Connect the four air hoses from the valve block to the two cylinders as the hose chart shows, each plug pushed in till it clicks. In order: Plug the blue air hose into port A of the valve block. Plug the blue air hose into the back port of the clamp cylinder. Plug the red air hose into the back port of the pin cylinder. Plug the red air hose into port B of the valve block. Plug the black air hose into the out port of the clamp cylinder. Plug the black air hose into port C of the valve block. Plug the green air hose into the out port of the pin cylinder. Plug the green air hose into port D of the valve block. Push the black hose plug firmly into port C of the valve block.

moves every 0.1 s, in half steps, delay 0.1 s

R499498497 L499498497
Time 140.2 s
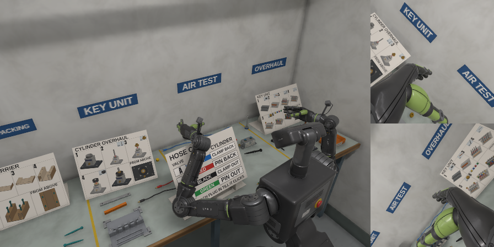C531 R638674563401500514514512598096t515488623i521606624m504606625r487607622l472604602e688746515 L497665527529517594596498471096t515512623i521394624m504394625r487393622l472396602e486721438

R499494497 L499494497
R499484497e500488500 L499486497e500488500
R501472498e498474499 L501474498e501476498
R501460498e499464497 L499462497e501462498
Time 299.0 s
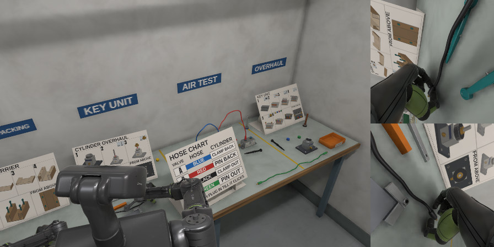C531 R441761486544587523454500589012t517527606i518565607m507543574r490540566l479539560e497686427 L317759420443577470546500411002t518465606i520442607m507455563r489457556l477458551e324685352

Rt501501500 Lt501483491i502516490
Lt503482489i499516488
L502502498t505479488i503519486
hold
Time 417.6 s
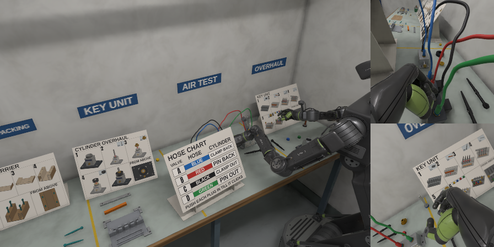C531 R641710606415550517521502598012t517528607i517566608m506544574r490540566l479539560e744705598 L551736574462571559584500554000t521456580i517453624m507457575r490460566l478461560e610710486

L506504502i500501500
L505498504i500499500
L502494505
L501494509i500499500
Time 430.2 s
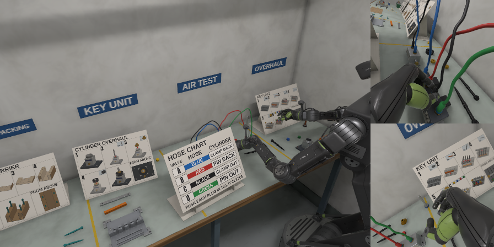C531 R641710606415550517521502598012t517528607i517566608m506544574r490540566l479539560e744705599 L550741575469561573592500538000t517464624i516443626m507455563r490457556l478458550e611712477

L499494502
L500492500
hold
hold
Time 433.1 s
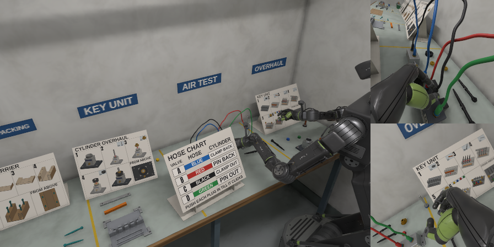C531 R641710606415550517521502598012t517528607i517566608m506544574r490540566l479539560e744705599 L550737575469561573592500538000t516464624i516443626m507455563r490457556l478458550e610712476

hold
L502496501
hold
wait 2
L503498499t507460477
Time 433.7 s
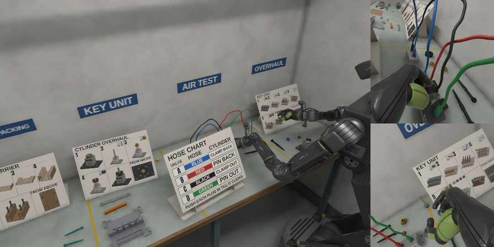C531 R641710606415550517521502598012t517528607i517566608m506544574r490540566l479539560e744705599 L549737575469561573592500538000t516464624i516443626m507455563r490457556l478458550e610712477

L505502498
L505504498
L503504499
L501504498
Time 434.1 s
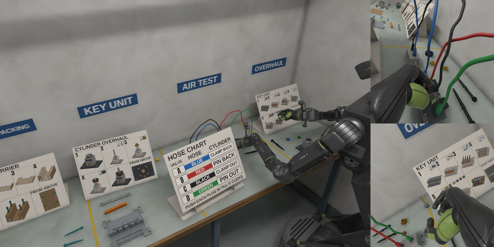C531 R641710606415550517521502598012t517528607i517566608m506544574r490540566l479539560e744705599 L550738575470561573592500538000t519464624i516443626m507455563r490457556l478458550e610712476

L503506499t503461478
L503504499
hold
L503500499t500462479
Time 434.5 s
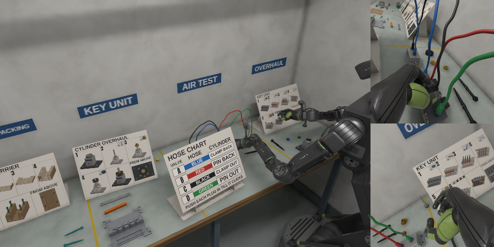C531 R641710606415550517521502598012t517528607i517566608m506544574r490540566l479539560e744705599 L550739575469561573592500538000t523463624i516443626m507455563r490457556l478458550e610712476

hold
hold
Lt498463479
hold
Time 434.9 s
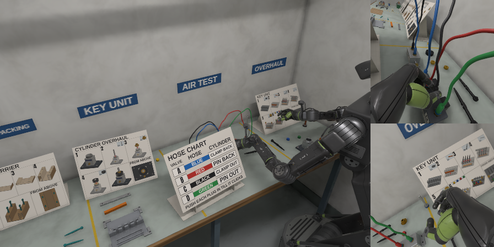C531 R641710606415550517521502598012t517528607i517566608m506544574r490540566l479539560e744705599 L550739575469561573592500538000t523463624i516443626m507455563r490457556l478458550e610712476

L504500501
Lt497463479i509539475
hold
hold
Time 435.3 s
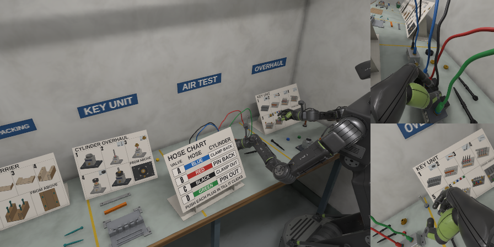C531 R641710606415550517521502598012t517528607i517566608m506544574r490540566l479539560e744705599 L550740575470561573592500538000t523463624i516443626m507455563r490457556l478458550e611712477

Lt496463480
L501498498t499462479
L501502498
L501508498
L501512498
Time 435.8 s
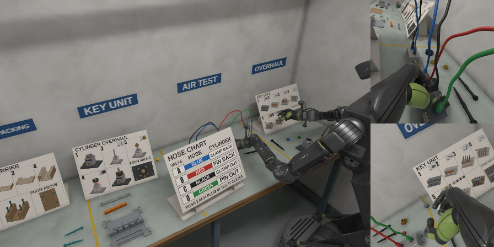C531 R641710606415550517521502598012t517528607i517566608m506544574r490540566l479539560e744705599 L550740575470561573592500538000t524462624i516443626m507455563r490457556l478458550e611713477

L501512498
L501512498
L503514497
L505516498
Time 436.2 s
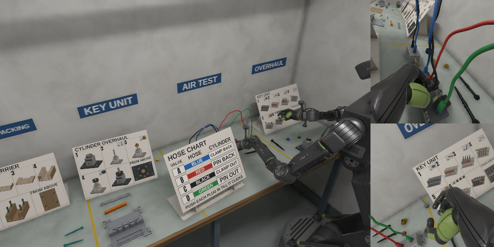C531 R641710606415550517521502598012t517528607i517566608m506544574r490540566l479539560e744705599 L550742575469561573592501538000t528460623i516443626m507455563r490457556l478458550e611713477

L504516500
L504514501t489472484i508536477
L508516501t487480488
L510520502
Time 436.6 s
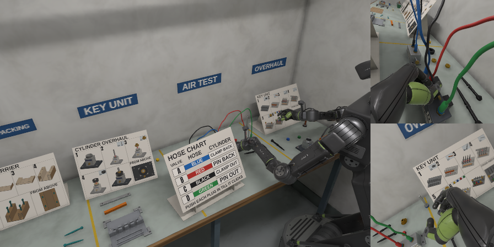C531 R641710605415550517521502598012t517528607i517566608m506544574r490540566l479539560e744705599 L549744575468560573592501539000t537446616i517450623m507455563r490457556l478458550e612714477

L510522502
L512524502t484482490i507529480
L512524502
L515526501t487490494i506526482
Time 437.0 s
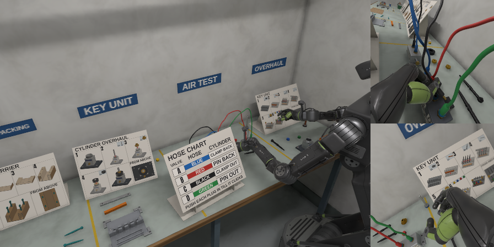C531 R640710605415550517521502598012t517528607i517566608m506544574r490540566l479539560e744705599 L547745574468560573592502539000t534439612i518456621m507455563r490457556l478458550e612714477

L512526502
L512528502497502497500t487490495i506525483
L512528502
L512528502i505522484
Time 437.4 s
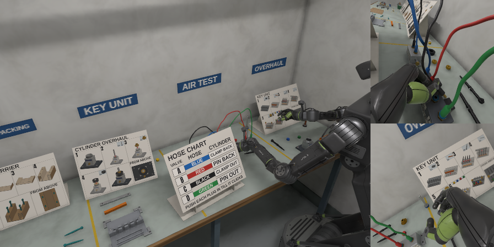C531 R641710605415550517521502598012t517528607i517566608m506544574r490540566l479539560e744705599 L546745574467560573592502539000t534439613i519460620m507455563r490457556l478458550e612714478

L512528502
hold
hold
hold
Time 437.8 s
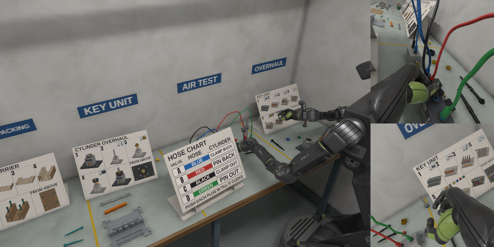C531 R641709605415550517521502598012t517528607i517566608m506544574r490540566l479539560e744705598 L546745574467560573592503539000t533438613i519461619m507455563r490457556l478458550e612713478

hold
hold
hold
hold
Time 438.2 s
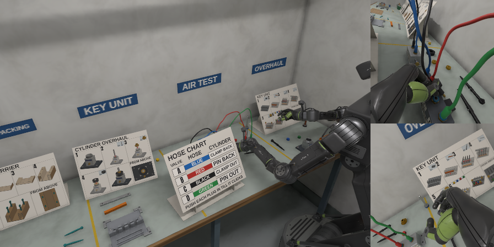C531 R641709605415550517521502598012t517528607i517566608m506544574r490540566l479539560e744705598 L546745574467560573592503539000t533438612i519461619m507455563r490457556l478458550e612713478

hold
hold
hold
R494506493508496495500 L515522501
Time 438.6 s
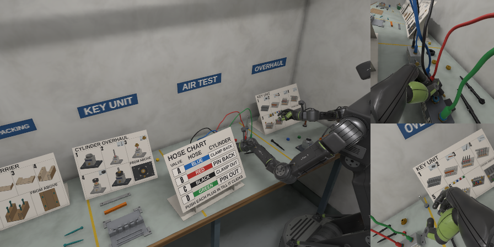C531 R641709605415550517521502598012t517528607i517566608m506544574r490540566l479539560e744705599 L546745574467560573592503539000t533438612i519461619m507455563r490457556l478458550e612713478

R488516482517492485500 L515518501
R478524472525488475500 L515510501
R472528466532486472500 L515502501
R468534462536484467500e450492496 L515494499
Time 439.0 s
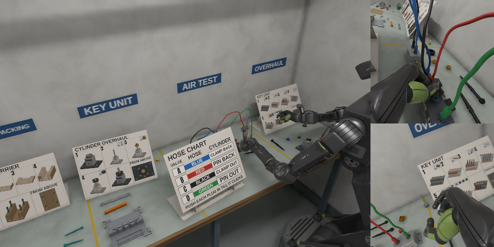C531 R637714602421558519514486598012t517528607i517566608m506544574r490540566l479539560e738706598 L546745574468561573592502539000t533438612i519460620m507455563r490457556l478458550e612713477

R464538460540482464500e443488497 L516486498
R462538464542482463500e441488492 L516478498
R464538467540482462500e440488488 L517472496
R461536472540482464500e440486488 L517470496
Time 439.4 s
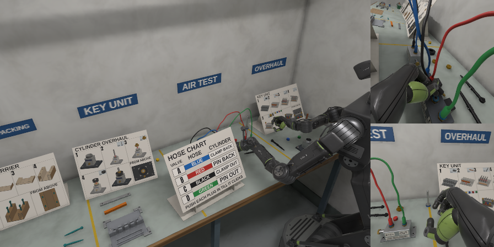C531 R630722595434570528496460591012t517528607i517566608m506544574r490540566l479539560e729704597 L546744574468562572592502539000t533437612i519459620m507455563r490457556l478458550e611713477

R455540478540482464500e440486483 L507482494t487493496i504516488
R446542484540482462500e439484481 L500490500
R444540489540482462500e440482477 Lt482525513i497486508m500501511r500503510l501503509
R453538495534484466500e448486478 L500500500
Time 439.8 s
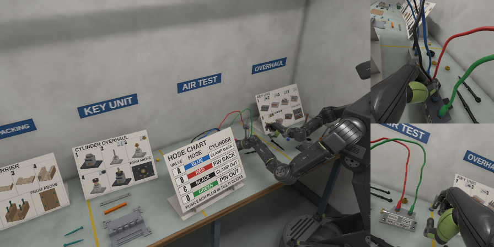C531 R620731591450575542471439574012t517528607i517566608m506544574r490540566l479539560e716701593 L549740573469561573592501538000t532437611i520463617m507455563r490457556l478458550e611713475

R461530496530486473500e457488479 Lt483523512i498490506
R515488499493504508500e511504504 Lt484517508i500497501
L503494499
Lt487508503
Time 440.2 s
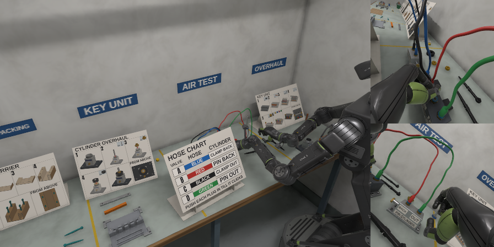C531 R614736590457575551457434562012t517528607i517566608m506544574r490540566l479539560e710699590 L548740573469561573592501538000t528451621i517453624m507456574r490460566l479461559e611713475

Lt487505503
Lt487503503
hold
Lt487502502
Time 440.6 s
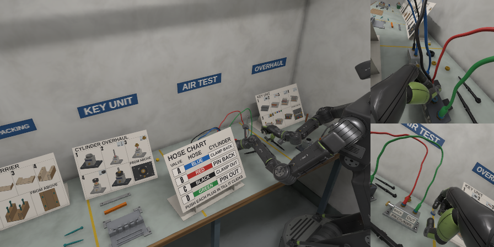C531 R616734590456575548461435566012t517528607i517566608m506544574r490540566l479539560e711700591 L548740573469561573592501538000t528452622i518453624m507456574r490460566l479461559e611713475

L504496500t488498500i501507498
Lt490485492i504522489m500500498r500500498l500499498
Lt493472482i508534477m500500497r500500497l501500497
Lt494469479i509537473m500500497l501500497
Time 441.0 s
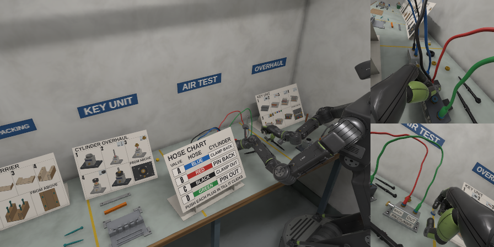C531 R616734590455575548461435566012t517528607i517566608m506544574r490540566l479539560e712700591 L548740573469561573592501538000t528448622i518454624m507456573r490460565l479461558e611713475

Lt493471481m500500497r500500497l501500497
L504496500t492474483i507530478m500500497r500500497
R494502498503494497500 L512494492i507529478m500500497l500500498
R482508497507490492500 L521492480m500500497r500500497l500500498
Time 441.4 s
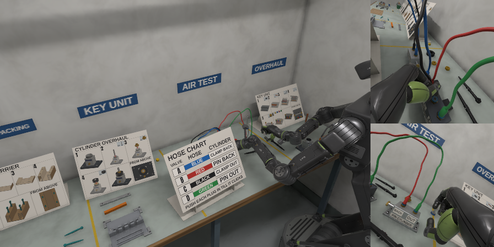C531 R616734590456575548461435566012t517528607i517566608m506544574r490540566l479539560e712700591 L548740573469561573592501538000t530444619i519460621m507456569r490460562l479461555e611713475

R476512495510488491500 L527488474i507530477m500500497l500500498
R476514495512488492500 L531486475m500500497r500499497l500499498
R476512495512488490500 L539482476m500500497
R477512498511488489500 L545480477l500499499
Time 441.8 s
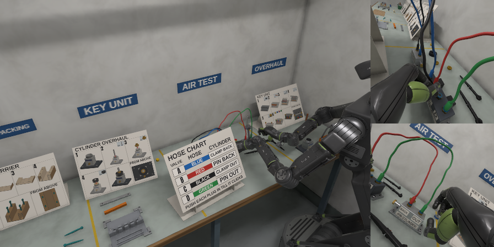C531 R611737590456575550452434558012t517528607i517566608m506544574r490540566l479539560e709699590 L553738569469561573592501538000t530445619i519460621m507456566r490460559l479460553e612714470

R482510497507490492500 L542480480m500499498r500499499l500499499e502500477
R486508497507492494500 L534484485
R493504497 L520490493r499499499l500499499
Li507529478r499499499
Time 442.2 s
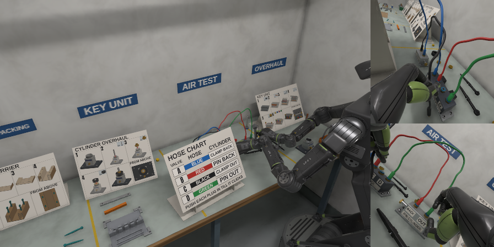C531 R606740589458574552443434549012t517528607i517566608m506544574r490540566l479539560e705698588 L562735564469561573592501538000t530444619i519460621m507455563r490458557l478459551e613714464

hold
Lr500499499
L503496499
hold
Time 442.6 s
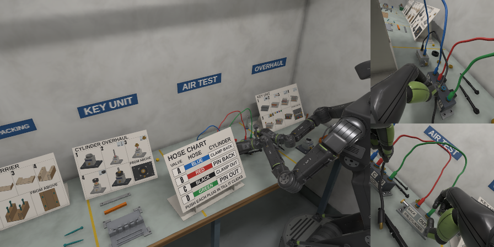C531 R606740589458574552443434549012t517528607i517566608m506544574r490540566l479539560e705698588 L562734564469561573592501538000t530444619i519460621m507455563r490457556l478458551e613714464

hold
R504496500 Li506527480
hold
hold
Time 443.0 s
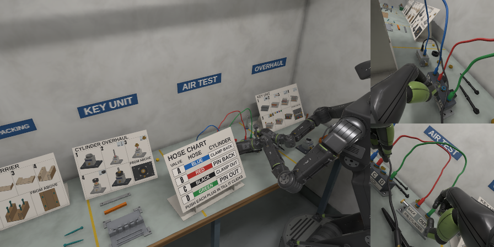C531 R606740589458574552443434549012t517528607i517566608m506544574r490540566l479539560e705698588 L562734564469561573592501538000t530444619i519460621m507455563r490457556l478458551e613714464

hold
R511496500495506496500 L515496484502500501500
R520492497488514493500e497496501 L528496466
R530490494480522490500e496496499 L544494448506502502500
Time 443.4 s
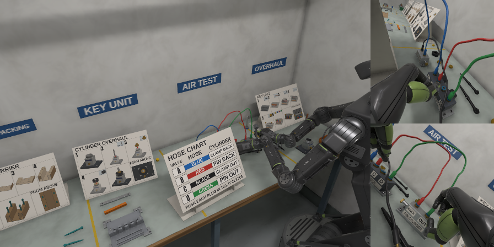C531 R608740589461577551444436552012t517528607i517566608m506544574r490540566l479539560e705697588 L564734562469561573592501538000t530444619i519460621m507455563r490457556l478458551e614714460

R536488495475530486500 L557492436507504503500
R543490499470536482500 L572492429508504501500e521490418
R546492503466540478500 L580492430510502502500e525488419
R547498507464542477500 L591492441509504504500e533492431
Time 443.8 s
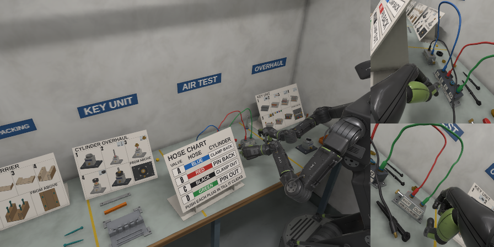C531 R616739588480589541453455575012t517528607i517566608m506544574r490540566l479539560e704698587 L576733548470556577593500536000t530444619i519460621m507455563r490457556l478458551e619712443

R546506514462544477500e480480497 L599492454509504504500e542498446
R545514522462546477500e477462510 L604494474510504502500e550512466
R540514524466544478500e477456515 L609492490510504502500e557526485
R534514522470536482500e483466511 L610492508509504504500e562536505
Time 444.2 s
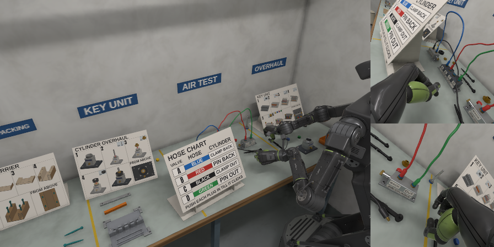C531 R627741590506598517476485596012t517528607i517566608m506544574r490540566l479539560e701692588 L597732540471550581594500533000t530444619i519460621m507455563r490457556l478458551e629715435

R526510516477526487500e489474506 L606492519509502504500e564540518
R515504510488514493500e492486503 L600492525509502504500e565540527
L590494528507504503500e559536529
L570494525506504502500e544526525
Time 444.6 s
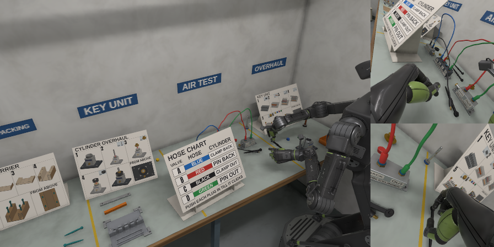C531 R631744593515599501492500600012t517528607i517566608m506544574r490540566l479539560e699689589 L617730544471545585595500532000t530444619i519460621m507455563r490457556l478458551e640721438

R500498500500500500500 L549496517
R500498500 L525496507
L507498503503500499500
L502498501
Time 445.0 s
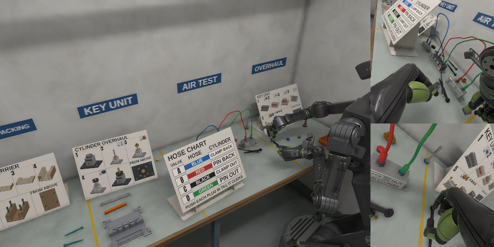C531 R631743593515599501492500600012t517528607i517566608m506544574r490540566l479539560e699689589 L628730548472543586595500531000t530444619i519460621m507455563r490457556l478458551e647725443

hold
hold
B501507500
B503519500
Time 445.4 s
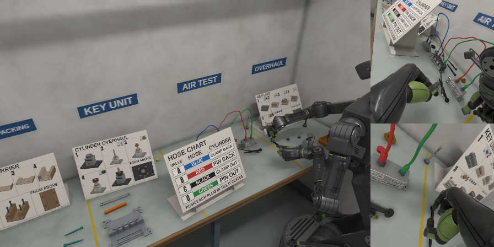C531 R631743593515599501492500600012t517528607i517566608m506544574r490540566l479539560e698689588 L627730548472542586595500531000t530444619i519460621m507455563r490457556l478458551e647725442

B506532500
B508542501
B509550501
B510554501
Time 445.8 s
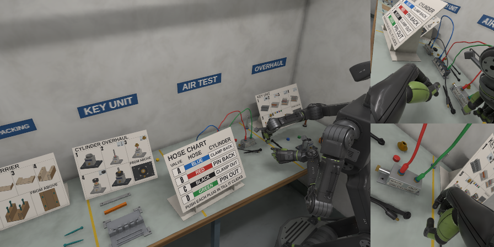C531 R615743584515599501492500600012t517528607i517566608m506544574r490540566l479539560e683689580 L612730539472542586595499531000t530444619i519460621m507455563r490457556l478458551e631725434

B510554500
B510550500
B508543500
B506533501
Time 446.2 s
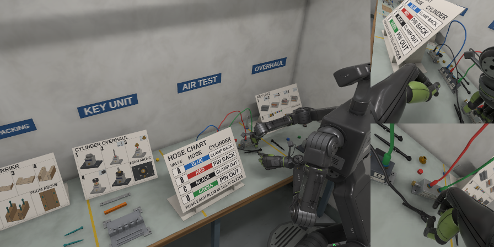C531 R595743574515599501492500600012t517528607i517566608m506544574r490540566l479539560e664689571 L592730529472542586595499531000t530444619i519460621m507455563r490457556l478458551e612725424

L507496503499500502500 B504521501
hold
hold
L506498500
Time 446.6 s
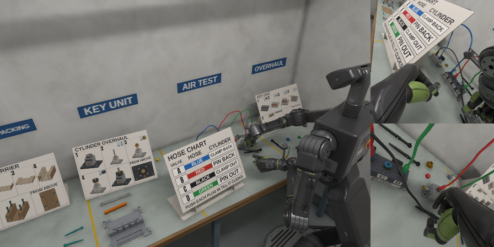C531 R590743572515599501491500600012t517528607i517566608m506544574r490540566l479539560e659689569 L587730527472542586595500531000t530444619i519460621m507455563r490457556l478458551e608726422

hold
hold
hold
hold
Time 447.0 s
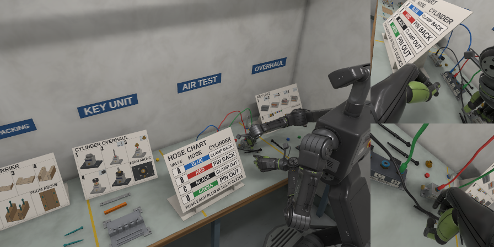C531 R591743572515599501491500600012t517528607i517566608m506544574r490540566l479539560e659689568 L588730526472542586595500531000t530444619i519460621m507455563r490457556l478458551e608725421

hold
hold
R503508508500490506500
R504518512498480512500
